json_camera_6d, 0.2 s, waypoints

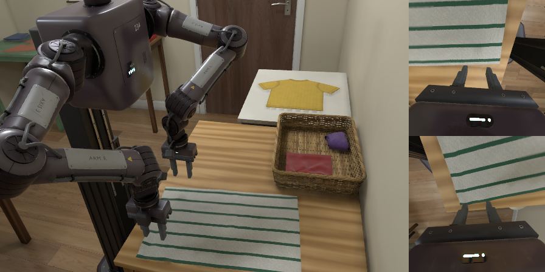R -141 277 941, 8 84 54, 95 10 -29, 42. L -76 130 1159, 8 84 54, -95 -10 29, 43. Base. Camera 820, -8 -84 -54
{"right": {"position": [-0.141, 0.277, 0.941], "rotation": [0.297, -0.536, 0.790, 0.952, 0.098, -0.291], "gripper": 0.042}, "left": {"position": [-0.076, 0.130, 1.159], "rotation": [-0.295, 0.538, -0.790, -0.952, -0.099, 0.288], "gripper": 0.043}, "base": [0.000, 0.000, 0.000]}

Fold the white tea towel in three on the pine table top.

{"right": {"position": [-0.094, 0.281, 0.932], "rotation": [0.275, -0.539, 0.796, 0.958, 0.087, -0.272], "gripper": 0.042}, "left": {"position": [-0.032, 0.133, 1.151], "rotation": [-0.275, 0.540, -0.795, -0.959, -0.091, 0.270], "gripper": 0.043}, "base": [0.000, 0.000, 0.000]}
